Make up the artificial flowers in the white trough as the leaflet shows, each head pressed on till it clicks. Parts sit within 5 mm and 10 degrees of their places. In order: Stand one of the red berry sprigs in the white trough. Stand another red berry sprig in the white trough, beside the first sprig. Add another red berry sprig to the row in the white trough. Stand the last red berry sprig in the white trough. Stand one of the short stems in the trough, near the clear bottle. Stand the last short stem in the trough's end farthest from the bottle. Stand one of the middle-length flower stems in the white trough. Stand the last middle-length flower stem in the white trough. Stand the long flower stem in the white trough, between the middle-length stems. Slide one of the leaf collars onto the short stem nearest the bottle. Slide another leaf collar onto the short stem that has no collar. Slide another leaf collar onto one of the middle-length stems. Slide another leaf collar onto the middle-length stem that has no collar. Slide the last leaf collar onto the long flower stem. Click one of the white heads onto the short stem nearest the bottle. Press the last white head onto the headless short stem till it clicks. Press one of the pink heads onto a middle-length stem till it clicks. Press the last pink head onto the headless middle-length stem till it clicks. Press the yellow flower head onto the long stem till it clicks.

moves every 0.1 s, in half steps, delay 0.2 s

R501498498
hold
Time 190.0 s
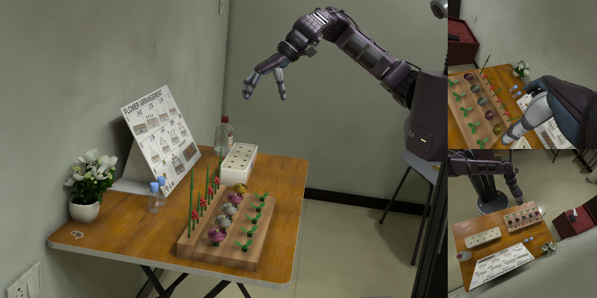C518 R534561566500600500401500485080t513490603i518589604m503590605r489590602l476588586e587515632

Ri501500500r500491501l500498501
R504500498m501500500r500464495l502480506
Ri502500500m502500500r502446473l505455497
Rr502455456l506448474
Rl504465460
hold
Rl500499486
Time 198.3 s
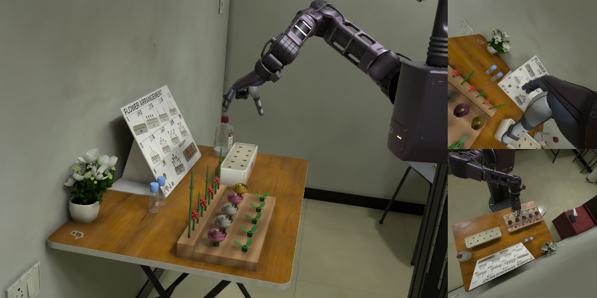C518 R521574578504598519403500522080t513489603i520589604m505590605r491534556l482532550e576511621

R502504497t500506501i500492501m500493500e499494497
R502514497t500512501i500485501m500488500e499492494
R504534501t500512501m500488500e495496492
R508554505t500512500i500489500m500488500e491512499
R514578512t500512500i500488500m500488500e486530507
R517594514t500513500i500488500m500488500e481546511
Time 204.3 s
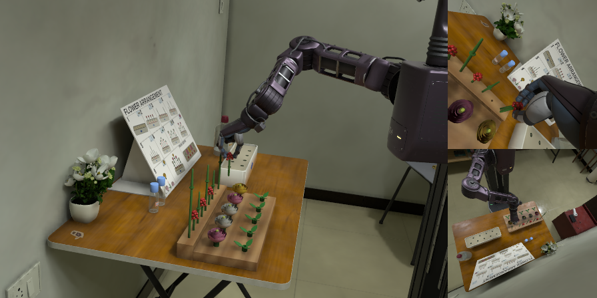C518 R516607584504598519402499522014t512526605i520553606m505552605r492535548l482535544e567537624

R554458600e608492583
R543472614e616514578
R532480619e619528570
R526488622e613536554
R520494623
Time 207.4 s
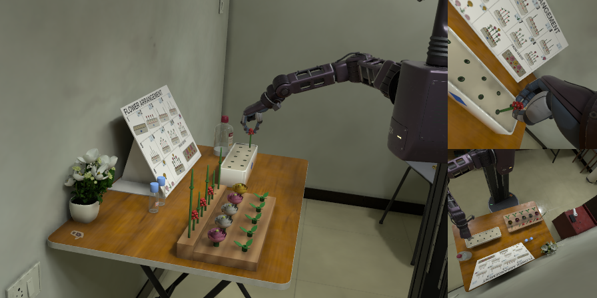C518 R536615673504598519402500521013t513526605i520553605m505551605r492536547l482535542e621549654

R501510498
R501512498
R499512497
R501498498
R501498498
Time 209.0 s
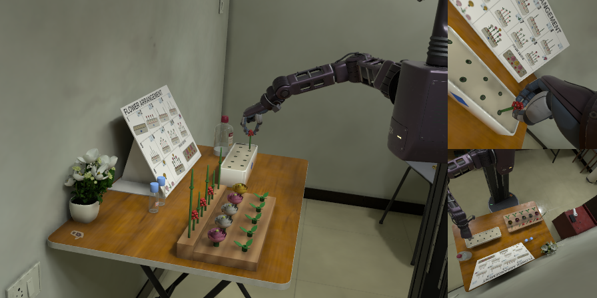C518 R536615672504598519402500521013t513526605i520553605m504551605r492536547l482535542e620549654

R501490498
hold
hold
hold
hold
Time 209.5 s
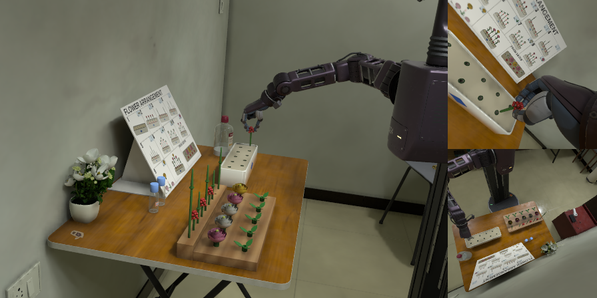C518 R536612672504598519402500521013t513527604i520553605m504552605r492536547l482535542e621549654

hold
R501500498
R500504500
R500506500
R498508499
R500510500
R500510500
R500510500t501510497
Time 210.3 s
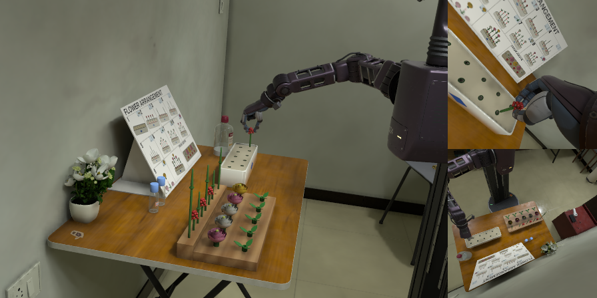C518 R536614672504598518402500521013t513527604i520553605m504552605r492536547l482535542e621549654

R500508500
R501510498
R501512498
R499512497
R499512497
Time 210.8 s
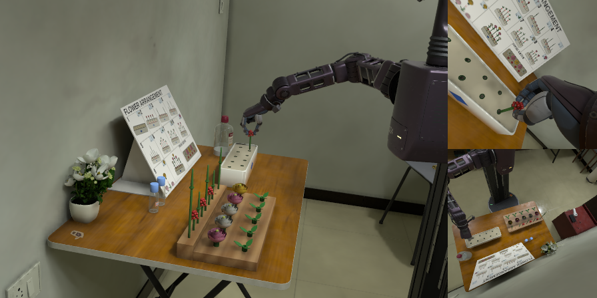C518 R536616673504598519402500521013t512527604i520553605m504552605r492536547l482535542e620549654

R501512498
R501512498
R500510500
R500510500
R500512500
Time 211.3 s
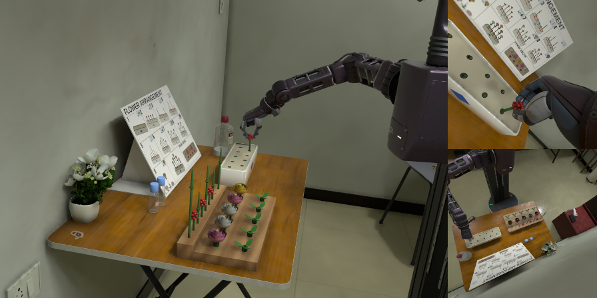C518 R536620673504598519402500521013t512527604i520553605m504552605r492536547l482535542e619549654

R500512500
R500512500
R500512500
R500510500
hold
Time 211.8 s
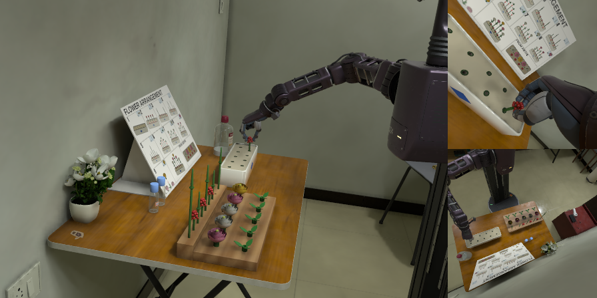C518 R536623673504598518402500521013t512527604i520553605m504552605r492536547l482535542e617549653

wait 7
Rt501508497i499494498
Rt500503499i500498499m500499499
Rt500499500i500501500m500501500
Rt500497500i500503500m500503500
Rt500497500i500504500m500504500
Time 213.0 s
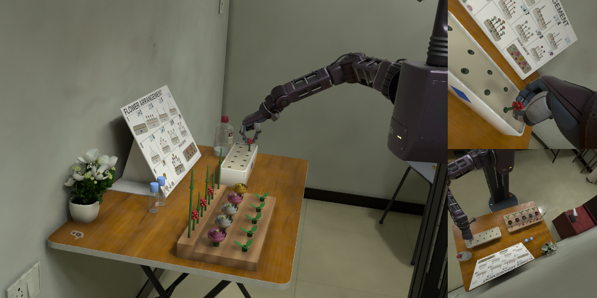C518 R536624673504598518402500521014t512526604i520553605m504552605r492536547l482535542e616550653

hold
Rt500498500i500501500r500500501l500500501
Rt501499500l500499503
Rm501500500r500498505l501498505
Rr500499503l500499503
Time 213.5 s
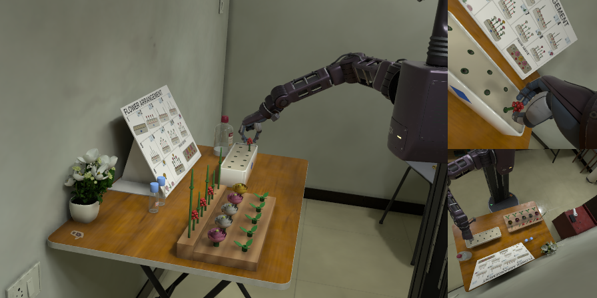C518 R536624674504598519402500521021t511523604i520557605m505556605r492536547l481535542e616550653

Rr500497504
Rr500498503l500500501
R499496497t500496500i500503500m500504500
R499490497r500501503l501499503
R501474496
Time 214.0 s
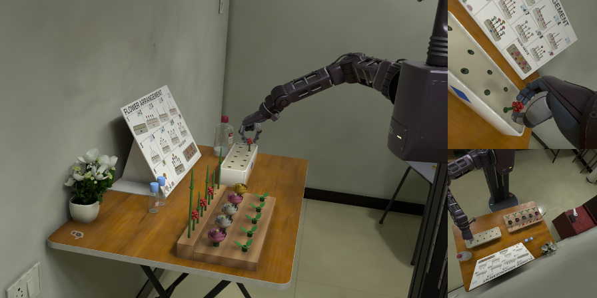C518 R536624674504598519402500521021t512522604i520557605m505556605r492533552l481534547e616550653

R502454494
R500436481l500500501
R497424460
R494424436
R491430411
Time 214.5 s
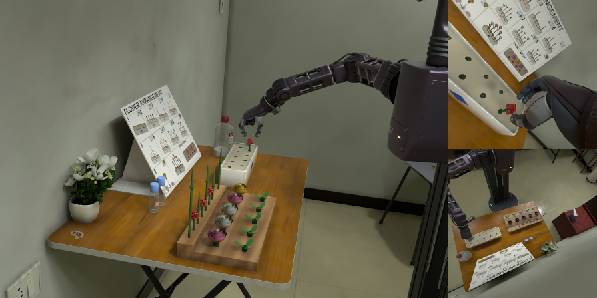C518 R536616672504598518402500521029t512519604i520560605m505560605r492534555l482533549e620549654

R491446394
R488464383
R486480379
R485494376
R487502377
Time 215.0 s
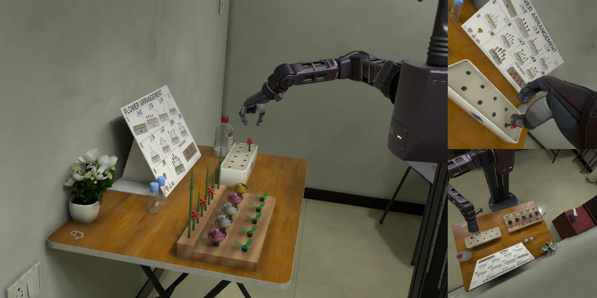C518 R534602652503598519402499521029t512519604i520560605m505560605r492534555l482533550e621548654

R487508377
R487514374
R487518374e401478464
R485520376500502500500
R484518378
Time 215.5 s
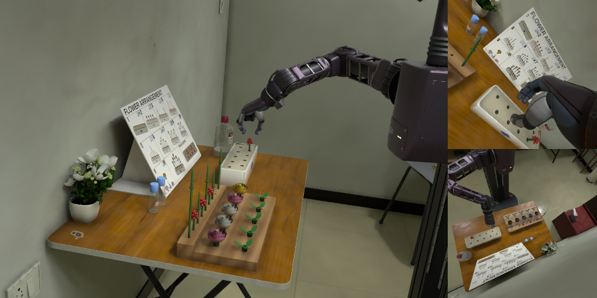C518 R531602622504598519402499521029t512519604i520560605m505560605r492534555l482533550e605545651

R484520378e391488433
R483522376e387472417
R480524377e389460399
R477526378e396458382
R472528382e409470376
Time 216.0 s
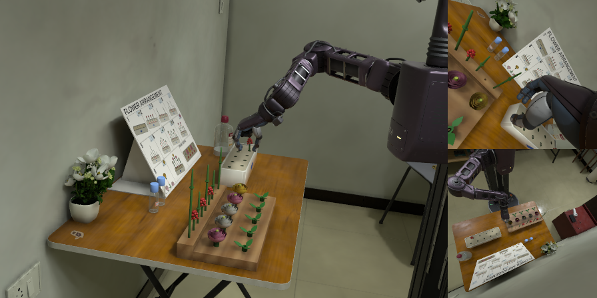C518 R527607593504598519403499522029t512519604i520560605m505560605r492534555l482533550e578540636

R468528388e425484377
R465530400e441506392
R468528422e460520419
R474522445
R485512469
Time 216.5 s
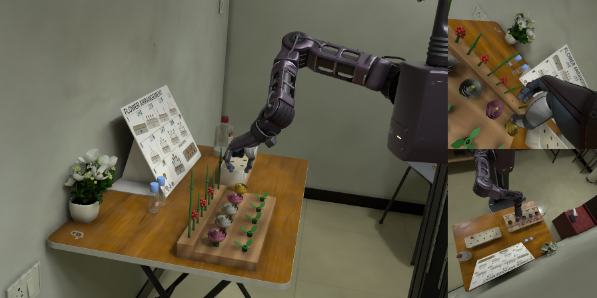C518 R520614566504598519403500522029t512519604i520560605m505560605r492534555l482533550e558534608

R491504485
hold
hold
hold
hold
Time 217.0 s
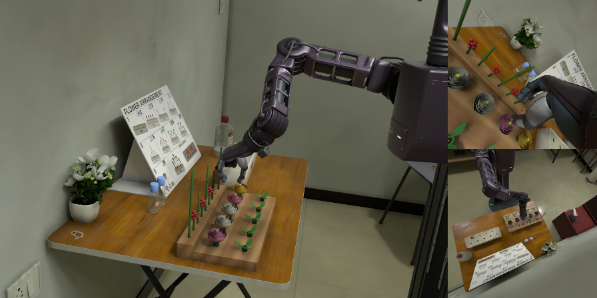C518 R516618558504598519403500522029t512519604i520560605m505560605r492534555l482533550e554538600

R489500502
R471502507501500498500
R446512513
R432524516
R442538512500498500500e492530483
R461544508
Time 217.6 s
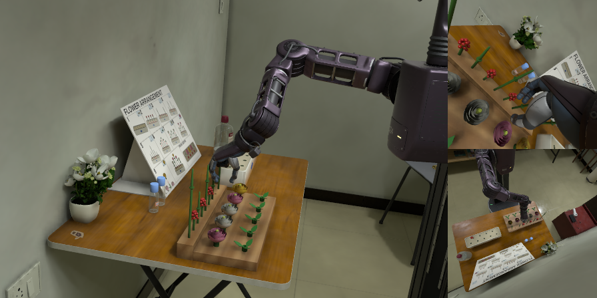C518 R509619560505598519403500522029t512519604i520560605m505560605r492534555l482533550e554539600

R482538502
R493526500
hold
R501504498
hold
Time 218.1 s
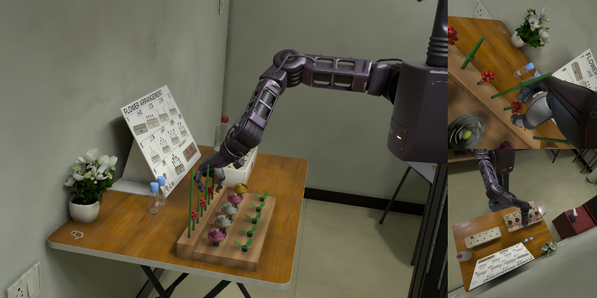C518 R502628562505598519402501522029t512519604i520560605m505560605r492534555l482533550e553546597

hold
Rt500504500i500495500m500495500
hold
Rt500504500i500495500m500495500
Rt500504500i500495500m500495500
Ri500495500m500495500
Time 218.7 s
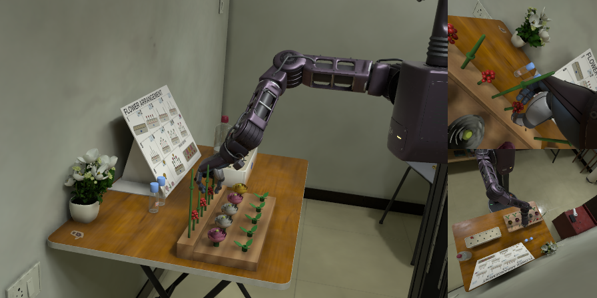C518 R502628562505598519402501521022t512522604i520556605m505556605r492534555l482533550e553546597

Rt500503500i500495500m500495500
Rt500499500i500499500m500495500
Rt500501500i499498500m500499500
Rt501507499i499496499m500498499r500500499
Rt501510498r500500497l501500498
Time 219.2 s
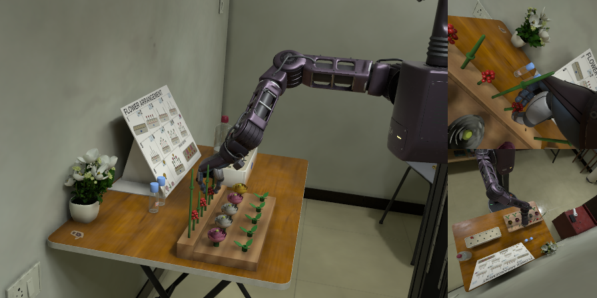C518 R502628562505598519402500521016t512522605i521552606m505551606r492534555l482533550e553546597

hold
Rt501509498i499494499m500496499
Ri499494498r500500498l500500498
Rr500500498l500500498
hold
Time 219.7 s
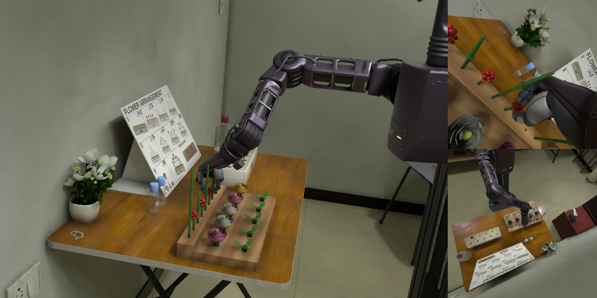C518 R502628562505598519402500521014t512524605i520551606m506551606r492534553l483533548e553546597

Rr500500498l500500498
R501494498
R501484498
R502460497r499501499l500501499
R506436499
R512412500e511440519
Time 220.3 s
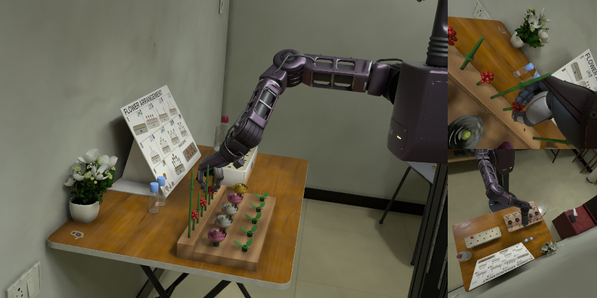C518 R502626562505598519402501521014t512524605i520551606m506550606r492534550l482533545e553546597

R521398504e516430523
R538398511t501510498m499496498r500501499l500501499e526426536
R554406523t501511497i499494498m499495498e535432549
R561424545t502512496r500501498e544444564
R563440568m500495498e556454579
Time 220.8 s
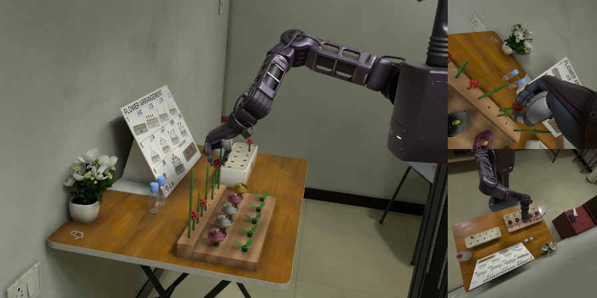C518 R507605563504598519402500521014t512524605i520551606m505550605r491535549l482534544e556532603

R559460589t502512497i499493498r500501499
R551472600t502511497
R542482608
R535486611e586508592
R530490615e590514585
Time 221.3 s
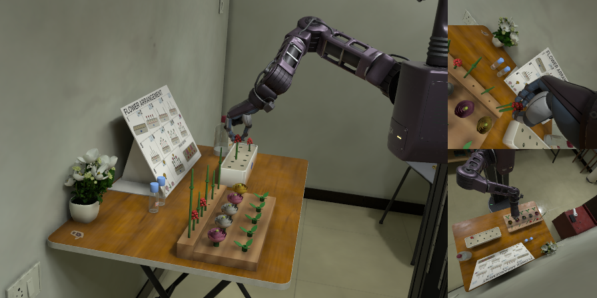C518 R520593582504598519402500521013t512525604i521551606m505550605r492536547l482535543e570523622

R526492615500500500500
R523496615e597548575
R523502615e598568569
R521504619e597570556
R521508619e593564544
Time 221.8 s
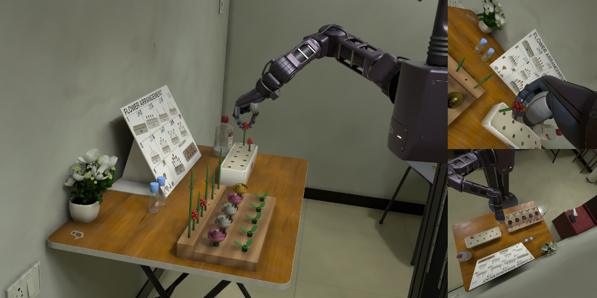C518 R526592610504598518402500521013t512525604i521551606m505550605r492536547l482535543e591528642

R518512615e580556531
R519518613e573550524
R518530612
R518540607
R517556595
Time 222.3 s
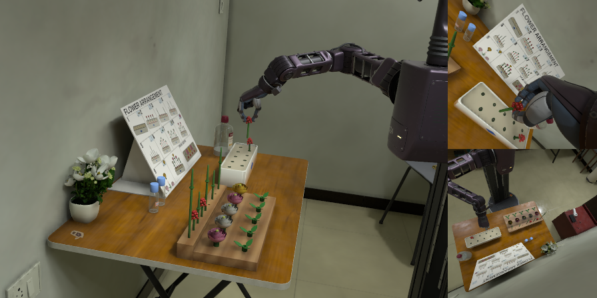C518 R530595639504598518402500521013t512525604i521551606m505550605r492536547l482535543e612543652

R514566581
R511568557
R506558535
R503540517
R501520506t501508498i498494498m500497498
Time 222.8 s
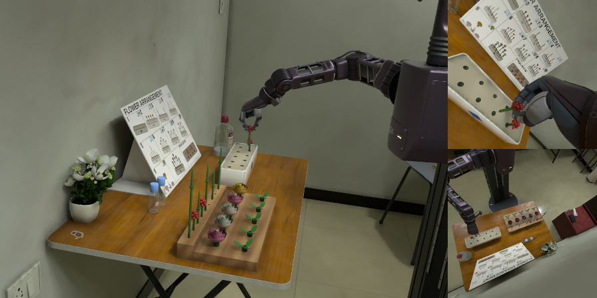C518 R534609659505598518402501521013t512525604i521551606m505550605r492536547l482535543e619548654

hold
hold
Rr500500501
hold
hold
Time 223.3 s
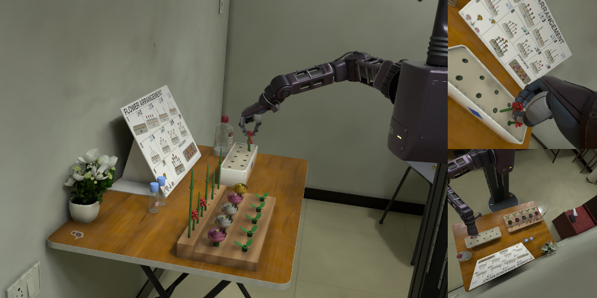C518 R534613660504598519402500521014t512524604i520551606m505550605r492536547l482535543e619549654

R499502497
R501504496
R499506494
R499506494
R497506493
R497508493
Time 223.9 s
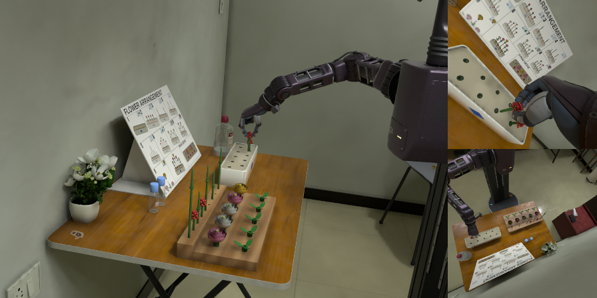C518 R534614660504598519402500521014t512524604i520551606m505550605r492536548l482535543e618549654

R499508494
R499510497
R499510497
R499510497
R501510498
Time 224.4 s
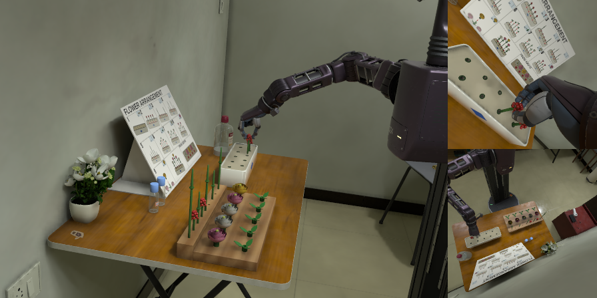C518 R533616659504598519402500521014t512524604i520551606m505550605r492536548l482535543e617549653

R501512498
R501512498
R501512498
R502512501
R502512501
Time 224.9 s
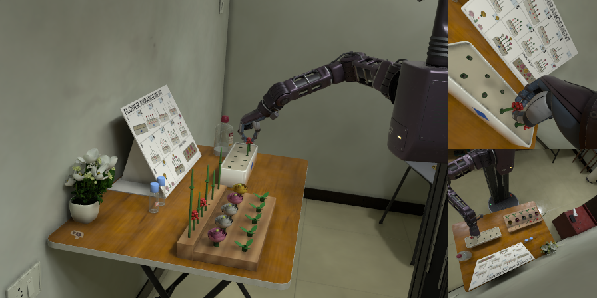C518 R533619659504598519402500521014t512524604i520551606m505550605r492536548l482535543e616549653

R500512500
R501512498
R501512498
R502512501
R500508500
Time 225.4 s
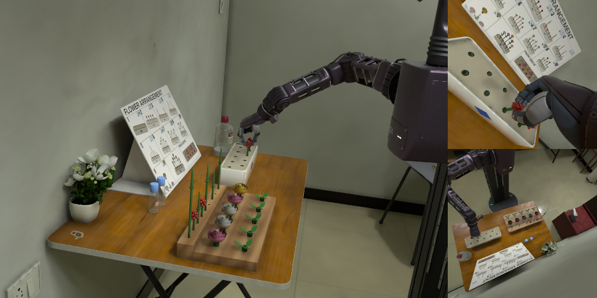C518 R533622659504598519402500521014t512524604i520551606m505550605r492536548l482535543e615549653

hold
R501500498m500498499
hold
hold
Rt501504499i499497499m500499500
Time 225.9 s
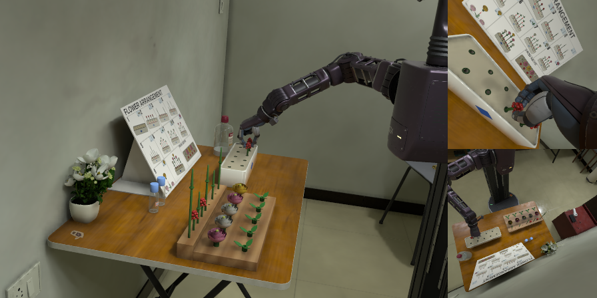C518 R533624660504598519402500521014t512524604i520551606m506550605r492536548l482535543e614549653

Rt501500500i500499500m500499500
Rt500498500i500502500m500502500
Rt500496500i500504500m500504500
hold
hold
Rt500501500i500503500m500503500r500500501l500500501
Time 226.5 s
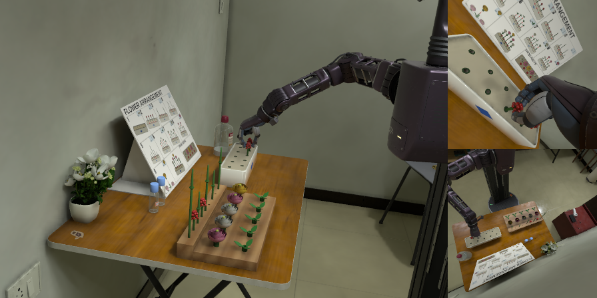C518 R533624660504598519402500521018t512522604i520553606m506552605r492536548l482535543e614549653

Rr500498505l500498505
Ri500501500r500499504
Rr500499502l500499502
Rr500500502l501500501
Rl501500501
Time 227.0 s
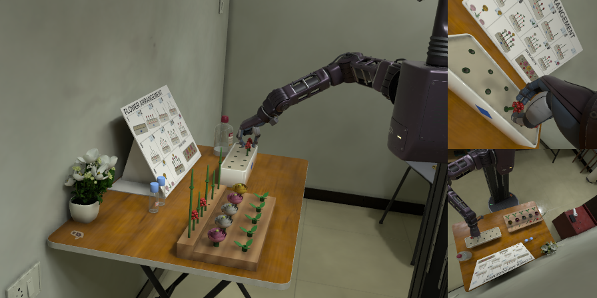C518 R533624660504598519402500521023t512521604i520557606m506557605r492535552l482533547e614549653

hold
Rt500497500i500503499m500503500r500500502l500500501
R499492497l500500501
R499484497m500503500l500500501
R501464496r500499501l500500501
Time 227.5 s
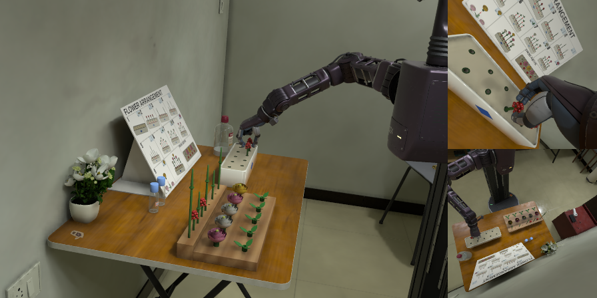C518 R533624660504598519402500521023t512521604i520557606m506557605r492535554l482533549e614549653

R499446490
R497430472
R496424452
R493428426
R491438408
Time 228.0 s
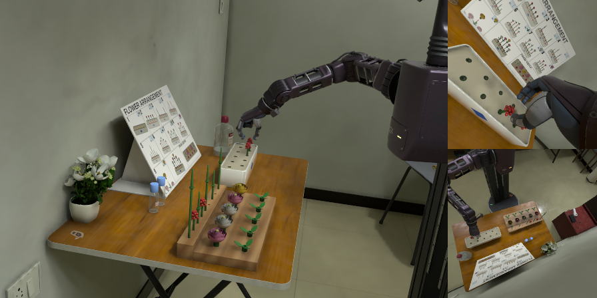C518 R533615658504598519402500521028t512519604i520560605m506560605r492534556l482533550e617549654

R489454392
R489468385
R489484381
R489494381
R490504379
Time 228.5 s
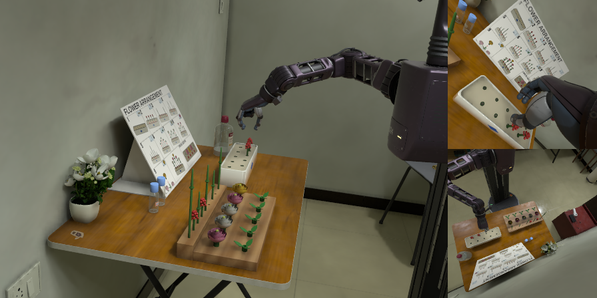C518 R531601636504598519402500521028t512519604i520560605m506560605r492534556l482533550e612546653

R489508378
R489512378e404484457
R490514379e398470443
R490514379e397458431
R490514379e395450412
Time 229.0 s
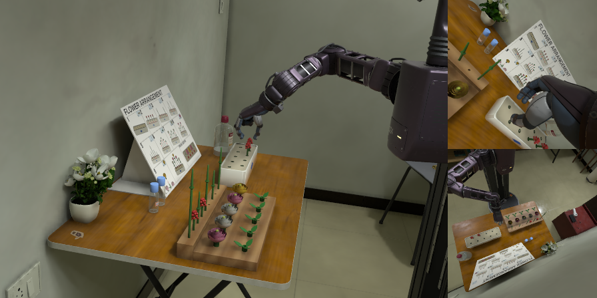C518 R529602607504598519402500522028t512519604i520560605m506560605r492534556l482533550e592543646

R488516380e399446396
R487516381e407444382
R484516382e418452370
R482518381e430462366
R477520382e442482369
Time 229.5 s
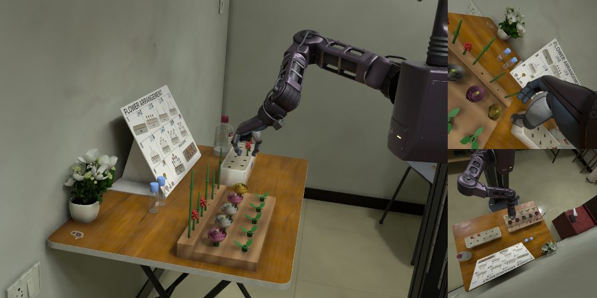C518 R526606579504598519402500521028t512519604i520560605m506560605r492534556l482533550e567531623

R472524386e453508381
R466528392499500502500e463526392
R461532403
R461530420
R466526439
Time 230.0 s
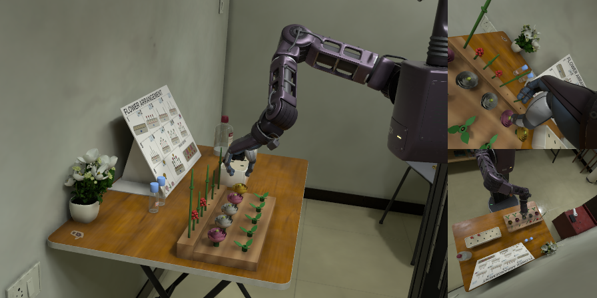C518 R520612552504598519402500522028t512519604i520560605m506560605r492534556l482533550e554529593

R477516466
R488510482
hold
hold
hold
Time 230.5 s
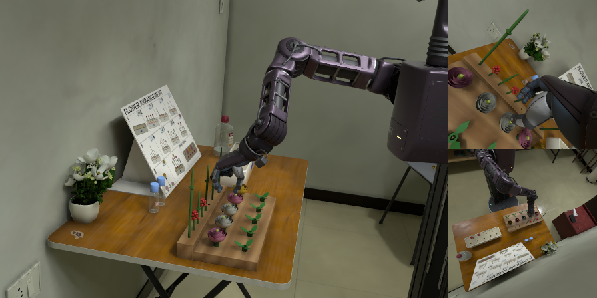C518 R513617539504598519402500522028t512519604i520560605m506560605r492534556l482533550e551536580

hold
hold
hold
R502498501
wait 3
R492500502
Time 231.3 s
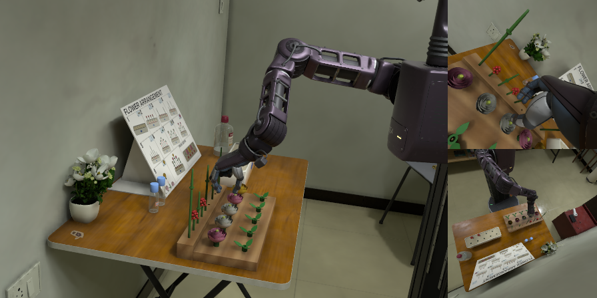C518 R512617539504598518402500522028t512519604i520560605m506560605r492534556l482533550e551536580

R479500503
R458506509
R443512511
R439524513
R447534511e497550498
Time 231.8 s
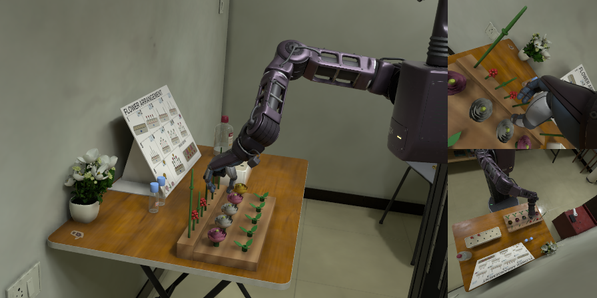C518 R507618540504598518402500522028t512519604i520560605m506560605r492534556l482533550e551538581

R466540509e497552498
R482536505
R493526500e500534500
R498518499502500501500e500530500
R501510498e500520500
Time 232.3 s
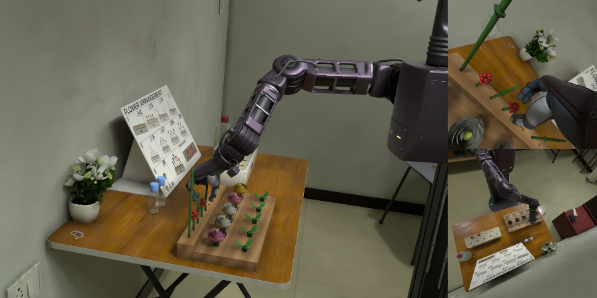C518 R497626542504598518402500522028t512519604i520560605m506560605r492534556l482533550e550548580

Re500508500
hold
hold
Rt500505500i500496500m500495500
hold
Rt500505500m500495500
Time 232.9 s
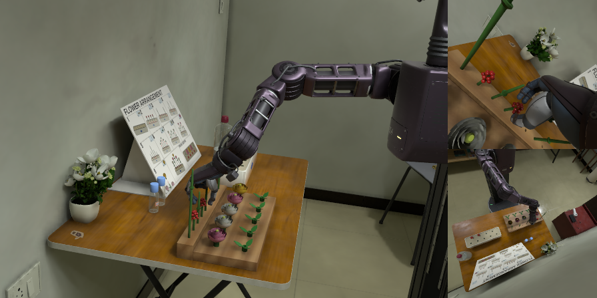C518 R497628542504598519402500522028t512519604i520560605m506560605r492534556l482533550e550552580

Rt500504500i500496500m500495500
Rt500504500m500495500
Rt500504500i500496500m500495500
Rt500499500i500496500m500499500
Rt500501499i499500500m500498499
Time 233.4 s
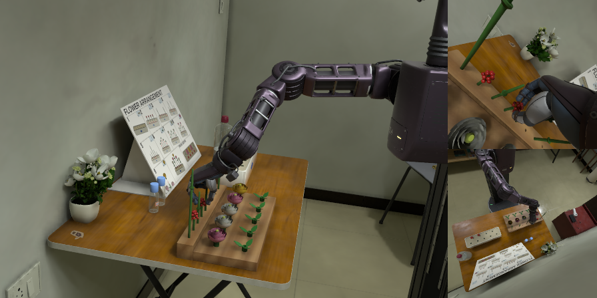C518 R497628542504598519402500522016t512525605i520554605m506553606r492534556l482533550e550552580

Rt501507498i499499499m499497498r500500499
Rt501513497i499498499m499495498r500500497l501500498
Rt501510498m500496499
Rm500496499
Rt500507498i499496499r500500498l500500498
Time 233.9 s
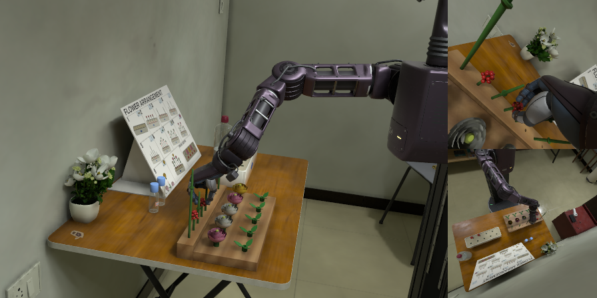C518 R497628542504598519402500522014t513526604i520553605m505552605r492534555l482533550e550552580

Rm500495498r500500498l500500498
Rr500500498
Rr500500498l500500498
R503496499t500508498r500500498
R503490499r500500498l500501498
R503474499t500509498r500501498
